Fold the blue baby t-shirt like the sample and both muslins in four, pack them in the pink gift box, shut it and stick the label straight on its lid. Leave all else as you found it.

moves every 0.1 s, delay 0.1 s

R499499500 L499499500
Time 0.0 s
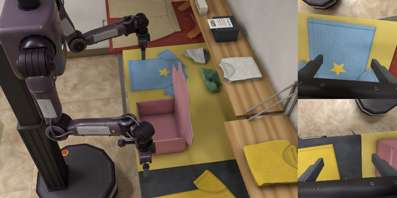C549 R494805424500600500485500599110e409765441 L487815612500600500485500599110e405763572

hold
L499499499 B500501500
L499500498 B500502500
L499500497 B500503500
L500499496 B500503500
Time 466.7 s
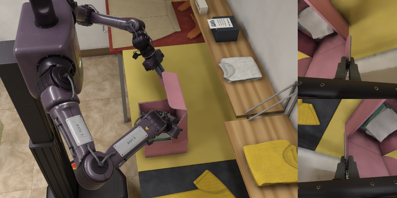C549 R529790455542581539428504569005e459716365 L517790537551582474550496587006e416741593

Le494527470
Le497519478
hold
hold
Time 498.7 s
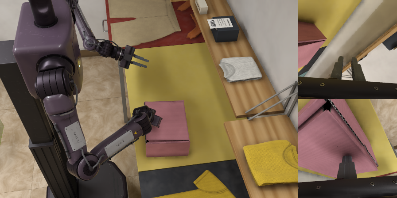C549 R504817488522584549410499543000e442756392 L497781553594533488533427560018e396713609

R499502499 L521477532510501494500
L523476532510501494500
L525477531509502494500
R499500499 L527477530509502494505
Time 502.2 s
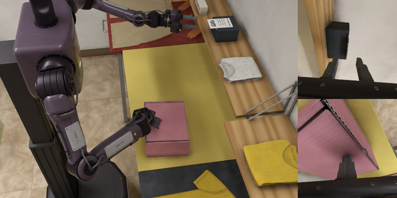C549 R504820488522584549410499543000e441756392 L558748591599500487500400500040e417722605

R499503499
hold
hold
hold
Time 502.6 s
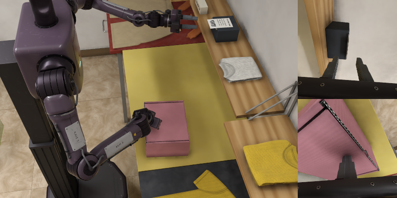C549 R504821488522584549410499543000e441756392 L558748591599500487500400500040e417722605

hold
R500496499 L505498498500500500496
R500492498 L512498498500500500492
R501490498 L515498498
R501490497 L514498497501501500488
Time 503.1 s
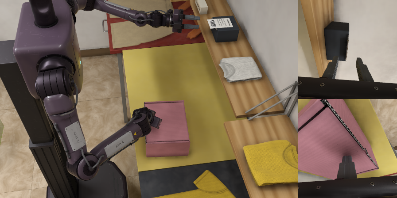C549 R504819488522585548410499543000e441756392 L562748591599500487500400500040e419724604

R501490497 L512498497
R501490496 L511498497500501500496
R502490496 L510498497
R505490494 L509498497500500500497
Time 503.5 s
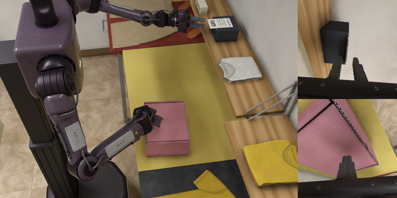C549 R505815487523584548410499543000e442755391 L568748590599500485500400500024e425726602

R508491491501500500500 L508498498
R511491489 L508499498500500500497
R514492487 L507499497
R516492485 L507498497500500500497
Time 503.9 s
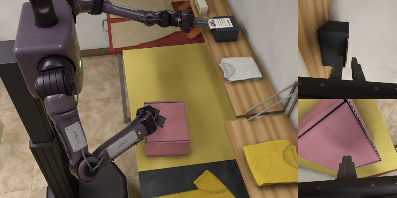C549 R509811483523584549410499543000e444754390 L572748590599500485500400500018e428727600

R517492483 L506498498
R520491482 L505499498500500500497
R521492481 L504499498
R521492481 L503499498
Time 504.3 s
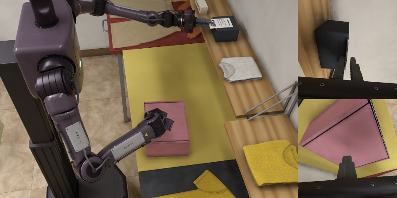C549 R518808476523584549410499543000e447752388 L575748590599500485500400500012e432728598

R513495488 L501499498
hold
hold
hold
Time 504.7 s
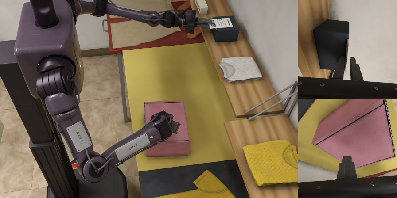C549 R523806472522584549410499543000e450750388 L576748589599500485500400500012e433728598

hold
hold
L499499499500500500488
hold
R499499499
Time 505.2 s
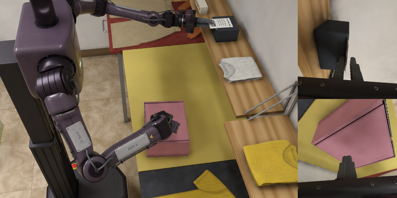C549 R523806472522584549410499543000e450750388 L576748589599500485500400500012e433728598

hold
hold
hold
hold
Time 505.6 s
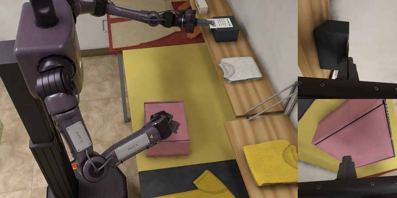C549 R523806472522584549410499543000e450750388 L576748589599500486500400500000e433728598

hold
L498499499
L497499499
L495498498
L493498498
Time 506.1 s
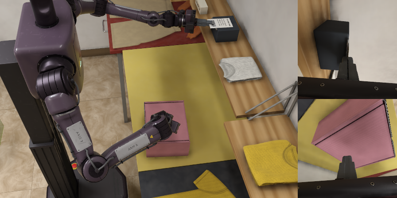C549 R523806472522584549410499543000e450750388 L576748589599500486500400500000e432728598

L492498498
L494497499
L495497499
L495497498
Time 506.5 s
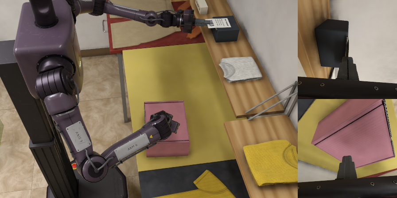C549 R522806472522584549410499543000e450750388 L573747589599500486500400500000e430727599

L494497498
L492496498
L492495498
L494496498
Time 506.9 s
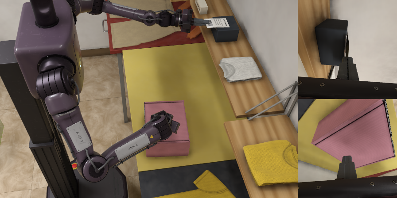C549 R523806472522584549410499543000e450750388 L571746589599500486500400500000e428727600

L495497499
L495497499
L494496499
L494496498
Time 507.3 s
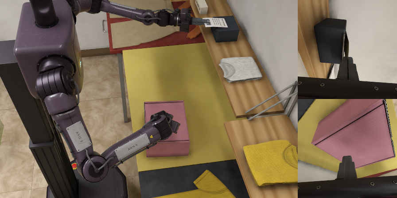C549 R523806472522584549410499543000e450750388 L569745588599500486500400500000e426726601

hold
hold
hold
hold
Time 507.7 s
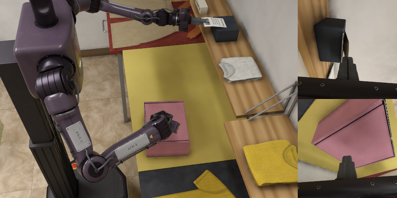C549 R523806472522584549410499543000e450750388 L568745588599500486500400500000e425725602

L496491499
L492483498
L488482497
L485485497
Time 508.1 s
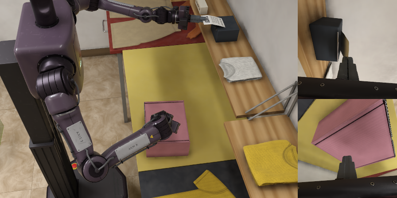C549 R523806472522584549410499543000e450750388 L567741588599500485500400500000e424724603

L483489497
L482493496
L479497493
L474500490
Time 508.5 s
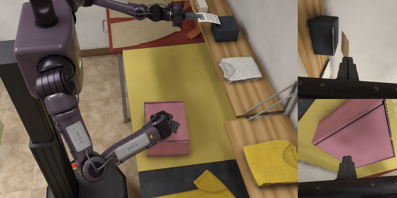C549 R523806472522584549410499543000e450750388 L559737587599500486500400500000e418719606

L469502485
L466503481501501500500
L467504480
L470506479500501499500
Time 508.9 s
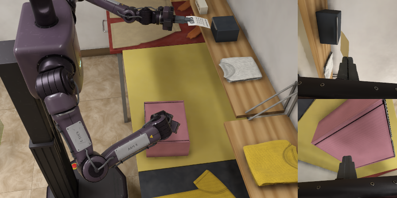C549 R523806472522584549410499543000e450750388 L546738580599501485501400499000e409713609

L473508476
L476510474500501500500
L478512472
L478515468e501509497
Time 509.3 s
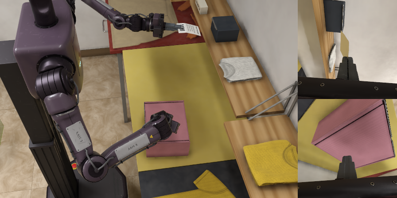C549 R523806472522584549410499543000e451750388 L535742570599501484500400500000e404710610

L479518465500501499500
L480520462
L481524460
L482524459500501500500
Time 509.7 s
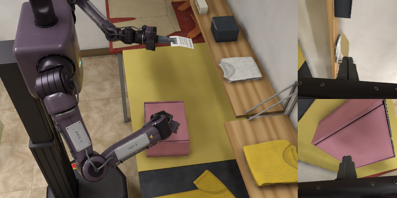C549 R523806472522584549410499543000e450750388 L526751555599500483500400500000e404716608

L483525459
L484526458
L485527459
L486527460500501500500
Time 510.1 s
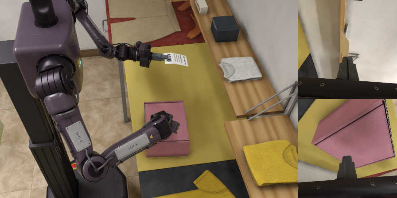C549 R523806472522584549410499543000e450750388 L519763537598500482500400500000e405731601

L488527462
L489526464e506528475
L490525467
L492523469500501500500
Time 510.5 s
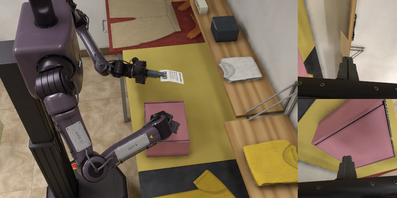C549 R523806472522584549410499543000e451750388 L514775521598500481500400500000e406744590

L493523472
L494522475
L494521476
L495521477500501500500
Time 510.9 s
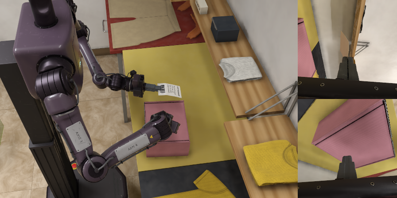C549 R523806472522584549410499543000e451750388 L512785509598500481500400500000e407753580

L495521478
L495521479
L496521480
L497521482
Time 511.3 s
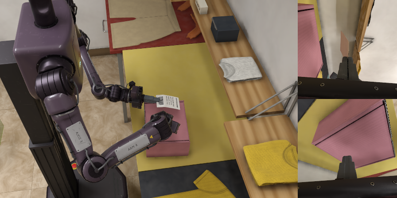C549 R523806472522584549410499543000e451750388 L511794499598500480500400500000e407759570

L498521483
L499519484
L500511491
hold
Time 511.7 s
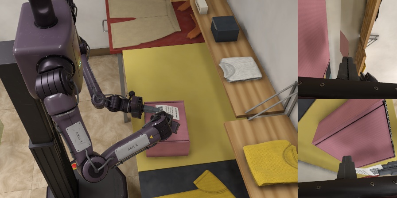C549 R523806472522584549410499543000e451750388 L510803491598500480500400500000e408763559

L499500501
hold
R499499501 L499500501
R502498502 L499506501
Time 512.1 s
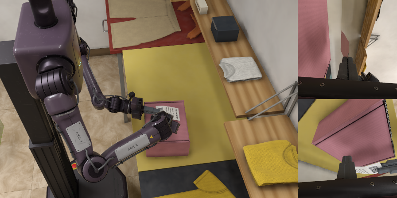C549 R523806472522584549410499543000e451750388 L510803491598500480500400500000e408763558

R505498504 L499512502
R506498507 L498514502
R506498508 L498513502
R505498508 L498512502
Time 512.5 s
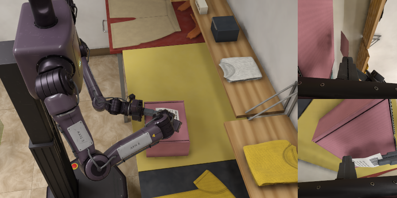C549 R525806474522584549410499543000e453750390 L510809492598500480500400500000e408764556

R504498508 L498511502
R504501509 L498509501
R504502510 L498508501500500501500
R503503512 L499507501499500504500
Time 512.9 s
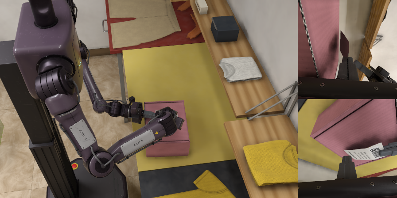C549 R528806478522584549410499543000e455751393 L510813492598500480500400500000e408764553

R503505513 L499505500499500507500
R502507515 L498504500500500509500
R502509516 L497505500500500510500
R501510517 L497505500499500511500e502496513
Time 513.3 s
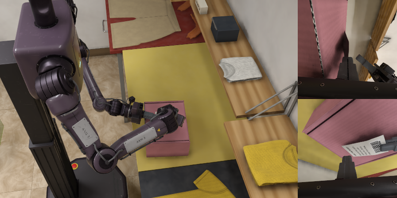C549 R529809483522584549410499543000e457752398 L510816492597511480511401500000e408764555

R501512518 L498504501499500511500
R501513519 L499503501499500509500
R500513518 L499502501500500508500
R499507511 L499501500500501505500
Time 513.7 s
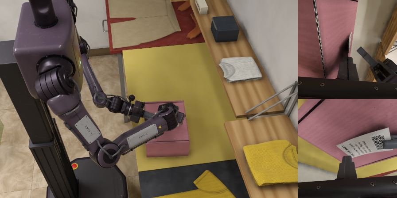C549 R530814491522584549410499543000e459753404 L509818492595525480526404502000e408763560

hold
L499499500500500500500
R499500499
hold
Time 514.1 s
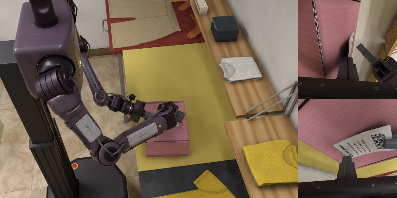C549 R530816493522584549410499543000e460754406 L509818492594528479529404502000e408762561

R499503500
R499505500
R498507500
R499506500
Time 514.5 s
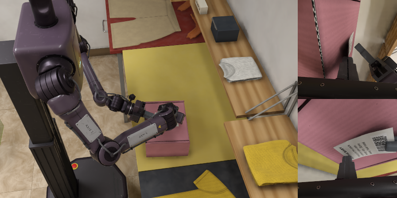C549 R530818493522584549410499543000e459754406 L509818492594528479529404502000e408762561

R499505500
R499503501
R498503500
R499503500
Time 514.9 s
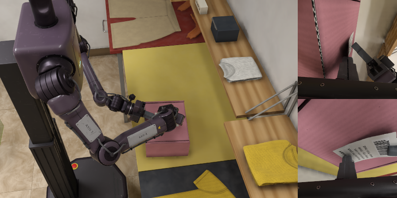C549 R530820493522584549410499543000e459754407 L509818492594528479529404502000e408762561

R499503500
R499502500
R499502500
hold
